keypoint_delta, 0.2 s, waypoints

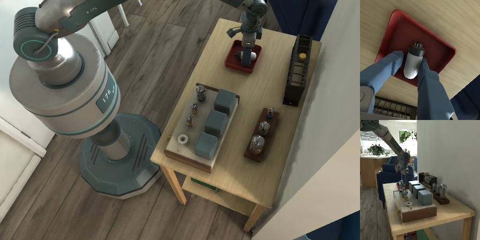R 160 1018 804, 0 100 0, 18 0 98, 39. Camera 1038, -10 89 45, 99 11 0

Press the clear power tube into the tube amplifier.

R499500501501499500501500500
